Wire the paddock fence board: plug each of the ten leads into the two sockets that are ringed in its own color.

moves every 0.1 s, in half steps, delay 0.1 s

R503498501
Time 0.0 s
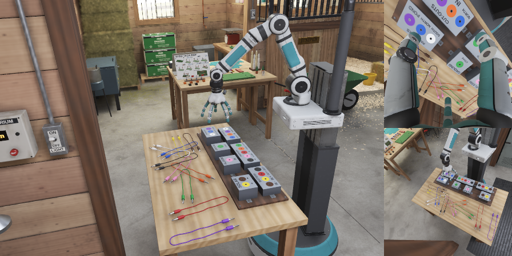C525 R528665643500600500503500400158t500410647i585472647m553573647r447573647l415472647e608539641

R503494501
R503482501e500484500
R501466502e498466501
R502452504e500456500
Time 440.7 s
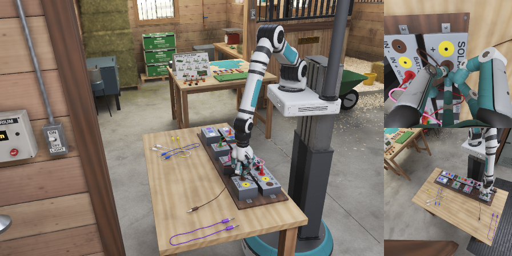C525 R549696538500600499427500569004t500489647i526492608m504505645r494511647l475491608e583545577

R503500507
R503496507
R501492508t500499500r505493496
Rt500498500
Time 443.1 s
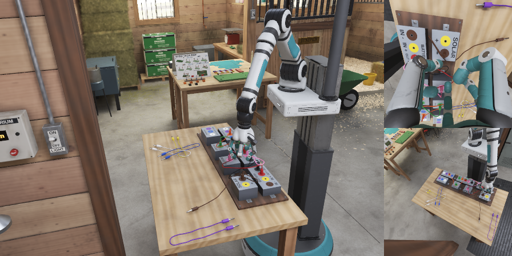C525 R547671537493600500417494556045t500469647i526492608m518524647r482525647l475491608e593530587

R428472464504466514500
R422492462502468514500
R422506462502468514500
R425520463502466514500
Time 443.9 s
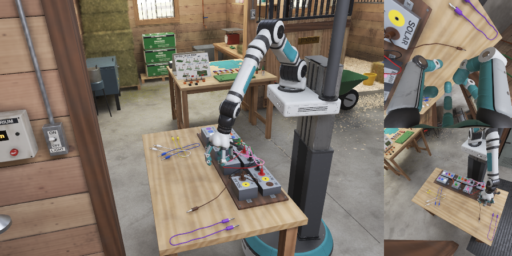C525 R514671521474596494404474508045t500469647i526492608m518524647r482525647l475491608e583542580

R447562473500466515500
R454570479500468515500
R462576482501468517500
R470582487500466515500
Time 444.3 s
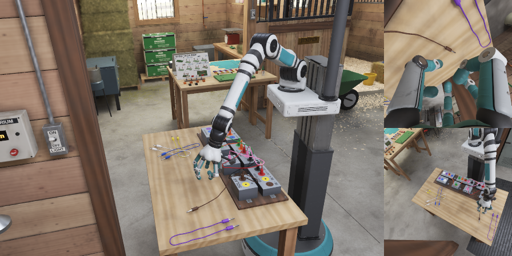C525 R502684514466593488408464484045t500469647i526492608m518524647r482525647l475491608e575556575

R479584492500466515500
R489578496499470513500
R499566498500476511500
R501536502499486507500
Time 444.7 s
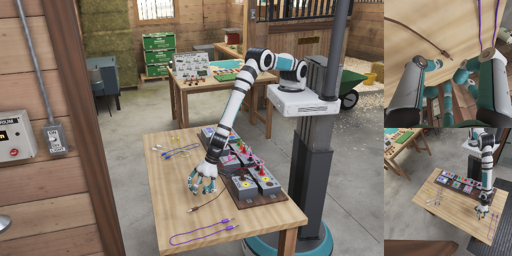C525 R496702511460589480419455462045t500469647i526492608m518524647r482525647l475491608e570570572

R503510503
R503498503
hold
Rt500511500m502504500r498503500
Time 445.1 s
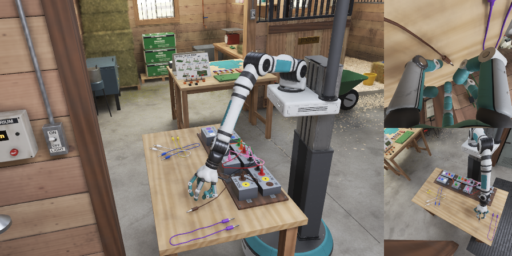C525 R496707511459588477423453457045t500469647i526492608m518524647r482525647l475491608e569574571

Rt500515500
Rt500524491m502503500r498503500
Rt500531480
Rt500530477
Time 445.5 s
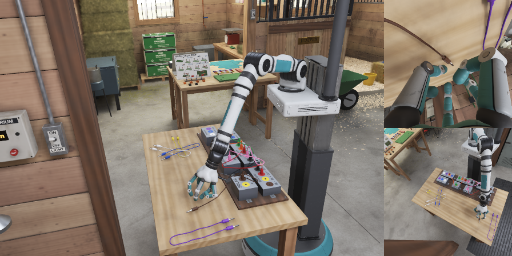C525 R496707511459588477423453458034t500494639i526492608m520528647r480528647l475491608e569574571

Rt500524479
Rt500519481
Rt500516478
Rt500510481
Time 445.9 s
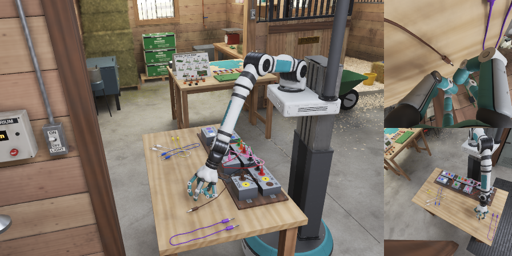C525 R496707511459588477423453458045t500523612i526492608m520528647r480528647l475491608e569574571

hold
hold
R501532502
R501562502
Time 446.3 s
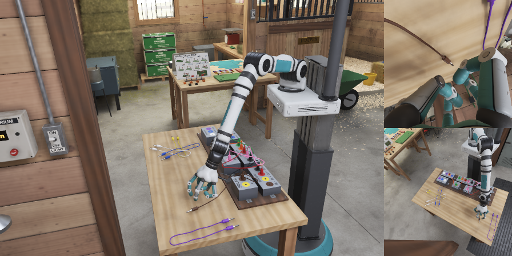C525 R496708511459588477423453458049t500528600i526492608m520528647r480528647l475491608e569574571

R503564503501500502500
R503546501
R503532503
R502518504
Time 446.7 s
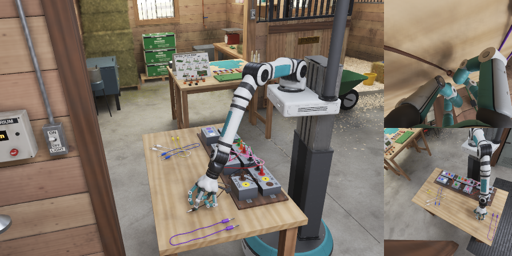C525 R496721511458588477423453457049t500528600i526492608m520528647r480528647l475491608e567584570

R501506502
hold
R503498503
hold
R503498503m497496501r503496501
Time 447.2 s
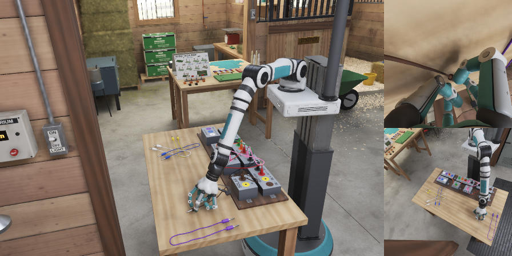C525 R496723511458588477423453457049t500528600i526492608m520528647r480528647l475491608e567587569

hold
Rm497495501r503495501
Rm497495501r503495501
Rm497495501r503495501
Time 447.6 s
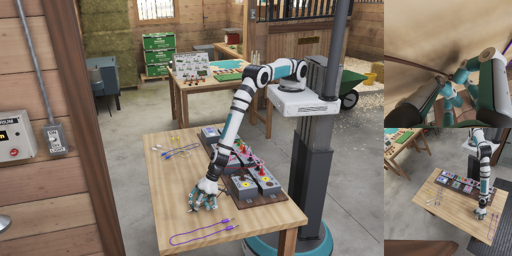C525 R496723511458588477423453457043t500528600i526492608m518525648r482525648l475491608e567587569

Rm496496501r504495500
Rm496494499r505494499
Rt500500499m495493498r505493498
Rm494493497r505493498
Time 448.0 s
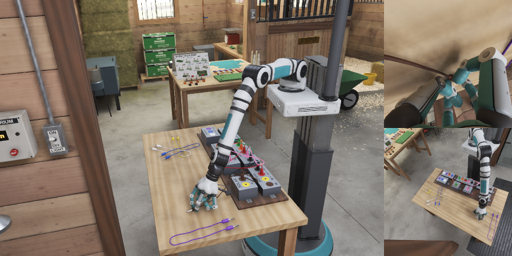C525 R496723511458588477423452457034t500528600i526492608m514519649r486518648l475491608e567587569

Rm494494497r506494498
Rt500500501r508494497
Rr510494496
Rm495497498r512494494
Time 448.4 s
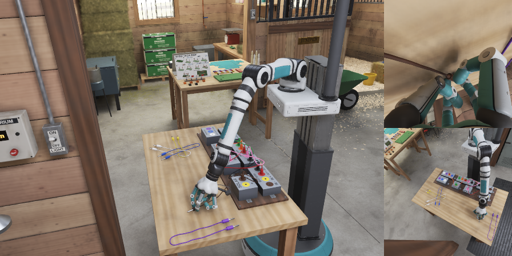C525 R496723511458588477423452457029t500528599i526492608m514515648r487515648l475491608e567587569

Rr513495494
R506496504
R506490504t500500499r502500499
R503476503
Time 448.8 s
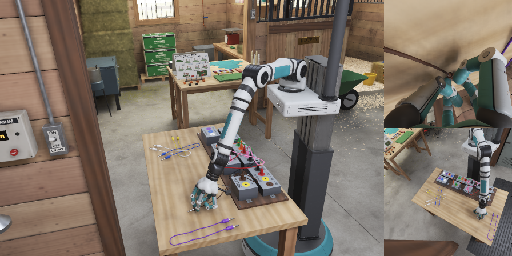C525 R496722511458588477423452457027t500528600i526492608m516513648r491512646l475491608e567586569

R501462502498502501500r501503501
R501438502497514497500r504503500
R503416503496524491500t500500501r507503499
R505400502494528487500r510501498
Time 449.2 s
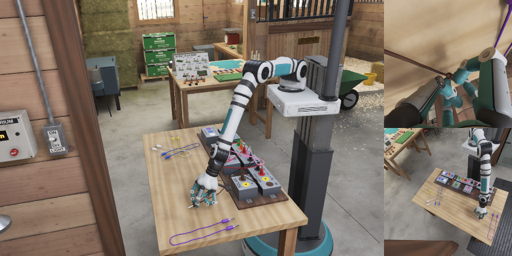C525 R495715511458588478421453461028t500528599i526492608m514513648r487514648l475491608e568580570

R505404502493528488500
R503438501495518493500
hold
hold
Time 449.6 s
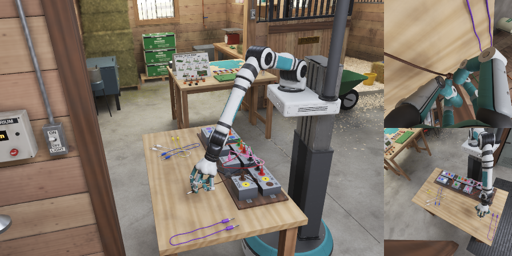C525 R496697511461590481412457479029t500528600i526492608m515513648r489516648l475491608e571566573

hold
hold
R509468505495510489500
R516442506490518478500
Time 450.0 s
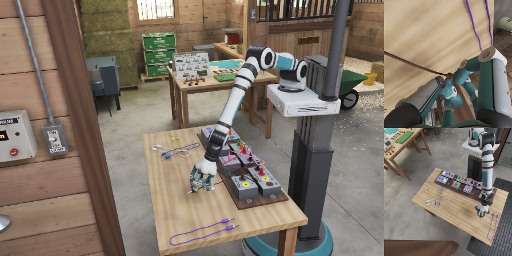C525 R496697511462591482411459480029t500528600i526492608m515513648r489516648l475491608e571565573

R526434509488522472500
R536442513488522472500
R543448514488522472500
R550454515488522472500
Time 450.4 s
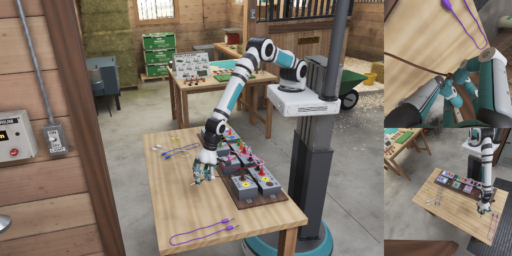C525 R501685512475595479404474496029t500528600i526492608m515513648r489516648l475491608e573557577

R555460516488524472500
R555462517489524474500
R558466518489522474500
R558470518488522472500
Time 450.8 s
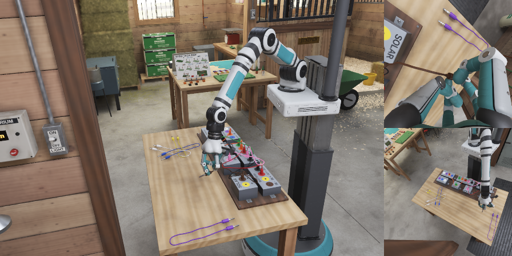C525 R515675516491596473402496517029t500528600i526492608m515513648r489517648l475491608e577545584

R561474519488522472500
R563474519488522472500
R563476519488522472500
R563480520490522472500
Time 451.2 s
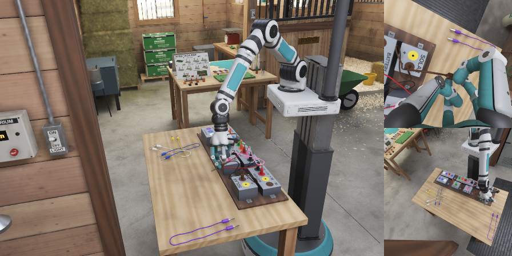C525 R526670519504594466406515531029t500528600i526492608m515513648r490517648l475491608e579539588

R563482520490522472500
R563482520488522472500
R563484520489522474500
R565486520489522474500
